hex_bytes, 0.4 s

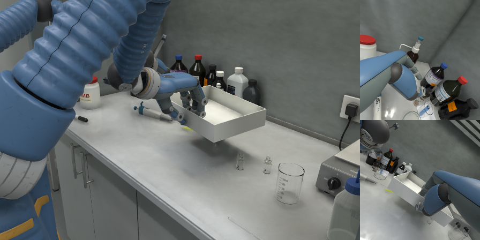R 24 437 1053, 33 90 28, 68 -43 60, 0, tips 27 60 197, 37 86 200, 8 83 199, -22 81 194. L -55 447 1540, 61 57 55, 70 -7 -71, 16, tips 27 -45 197, 28 -105 199, 11 -70 118, -18 -65 105. Camera 595, 0 39 92, 100 -1 0

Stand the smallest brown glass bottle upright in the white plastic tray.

43EA589BE82B83B733FFD8008008008008008008008008008008008007F7800842800800800EED7FF7DA80180482E7FA8028027F97F97FF7ED
